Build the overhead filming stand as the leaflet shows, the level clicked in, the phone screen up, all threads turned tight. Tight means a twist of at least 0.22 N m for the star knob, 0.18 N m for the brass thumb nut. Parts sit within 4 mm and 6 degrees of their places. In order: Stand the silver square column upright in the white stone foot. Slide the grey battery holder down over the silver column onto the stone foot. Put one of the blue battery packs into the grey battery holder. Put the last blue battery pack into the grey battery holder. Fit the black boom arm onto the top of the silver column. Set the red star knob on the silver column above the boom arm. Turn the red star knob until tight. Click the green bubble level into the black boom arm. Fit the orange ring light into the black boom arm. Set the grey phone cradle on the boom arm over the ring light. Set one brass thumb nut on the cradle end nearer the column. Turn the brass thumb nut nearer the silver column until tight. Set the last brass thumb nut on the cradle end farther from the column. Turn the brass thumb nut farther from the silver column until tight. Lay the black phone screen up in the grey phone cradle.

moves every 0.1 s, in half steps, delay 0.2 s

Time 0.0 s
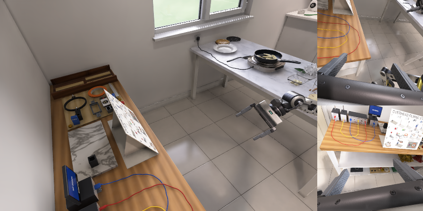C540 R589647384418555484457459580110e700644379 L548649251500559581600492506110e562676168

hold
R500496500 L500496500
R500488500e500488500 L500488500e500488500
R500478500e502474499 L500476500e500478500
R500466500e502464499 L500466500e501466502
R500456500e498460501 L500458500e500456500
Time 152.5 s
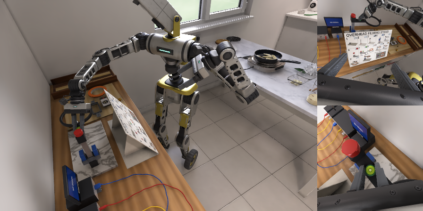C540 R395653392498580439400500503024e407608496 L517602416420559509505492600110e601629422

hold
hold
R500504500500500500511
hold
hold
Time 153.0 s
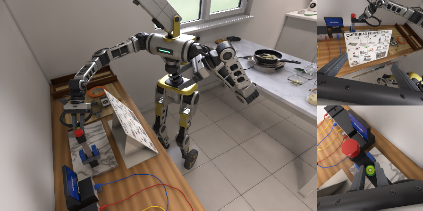C540 R395653392498579439400500503024e407608497 L517602416420559509505492600110e601629422

hold
R501498503
R500476511
R497448518
R491420531498504499500
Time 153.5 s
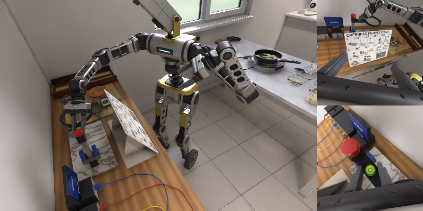C540 R395653392498579439400500504035e406608497 L517602416420559509505492600110e601629422

R477410543498508499500
R452422554496518500500
R428446560491526501507e469472565
R410478562490532503500
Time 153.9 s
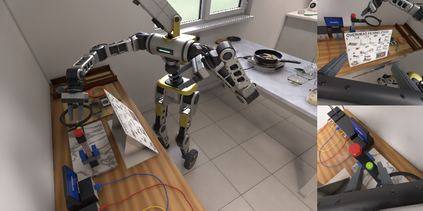C540 R393641397497579439400500505035e402601504 L517602416420559509505492600110e601629422

R406500561490536503500
R417514561490538503500
R427520562490538503500
R437524564492538503500
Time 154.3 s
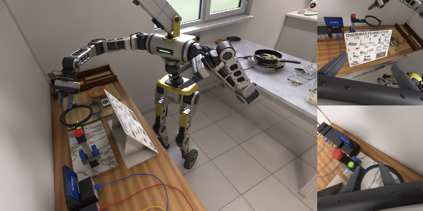C540 R375631412481574436404500529042e396598518 L517602416420559509505492600110e601629422

R445526565494540504500
R454528566494540504500
R457528567494540504500
R459530568496540505500
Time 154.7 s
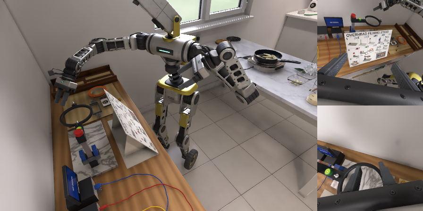C540 R361636425461570440416500555042e393600530 L517602416420559509505492600110e601629422

R463530569496538505500
R467532571496538505500
R470532574496540505500e501506532
R473534577497540503500
